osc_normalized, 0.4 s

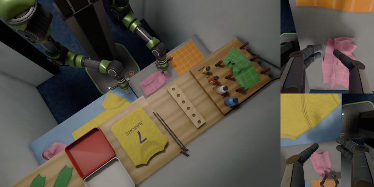R 365 -38 110, 0 0 -100, -100 3 0, 46, tips 0 -32 146, 12 31 147, -12 31 147. L 387 267 16, -1 0 -100, 100 -6 -1, 30, tips 0 24 146, 12 -23 147, -12 -23 147. Base. Camera 664 -109 1376, -16 10 -98, 57 82 0

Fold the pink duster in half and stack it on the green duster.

[0.000, 0.000, 0.000, 0.000, 0.000, 0.000, 0.26, 0.000, 0.000, 0.000, 0.000, 0.000, 0.000, 0.000, 0.000, 0.000, 0.066, 0.001, 0.121, 0.000, 0.000, 0.000, 0.52, 0.000, 0.000, 0.000, 0.000, 0.000, 0.000, 0.000, 0.000, 0.000, 0.000, 0.000, 0.000]
